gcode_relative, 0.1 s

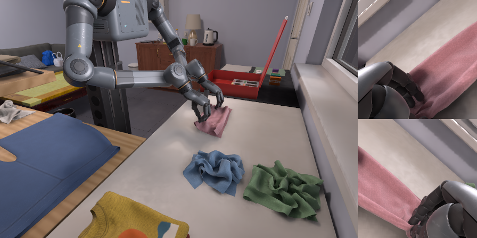R 508 -123 805, 3 1 -100, 100 6 3, 0, tips 16 45 121, 24 57 124, 6 57 123, -13 53 121. L 512 83 776, 7 -3 -100, -100 6 -7, 25, tips 17 -28 122, 26 -70 124, 6 -70 124, -15 -69 121. Base. Camera 718 -858 1199, -35 81 -47, 92 39 0

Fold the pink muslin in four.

T2 G91 G1 X0.4 Y0.4 Z0.0 A0.0 B0.0 C0.0 S19.5
T2 M100 (thumb) 1.0 -9.5 -2.8
T2 M100 (index) 0.0 3.9 -1.0
T2 M100 (middle) 0.0 1.8 -1.0
T2 M100 (ring) 0.0 1.0 0.0
